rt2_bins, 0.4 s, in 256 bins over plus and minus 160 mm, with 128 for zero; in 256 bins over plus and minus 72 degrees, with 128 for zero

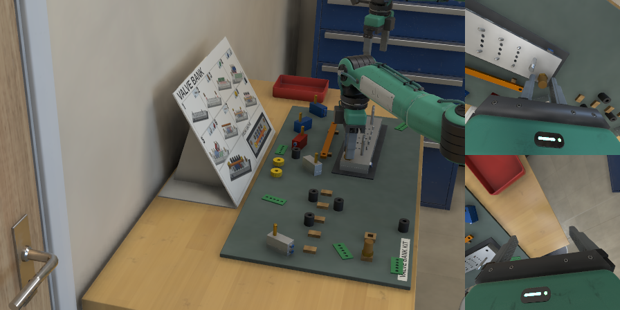R 704 -51 151, 0 0 -100, 0 -100 0, 110. L 539 439 63, 0 0 -100, -56 83 0, 31. Base. Camera -92 1880 837, 50 -74 -46, -82 -57 2

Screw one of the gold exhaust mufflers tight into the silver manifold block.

0 128 128 128 128 128 128 0 128 128 128 128 128 205 183 128 128 128
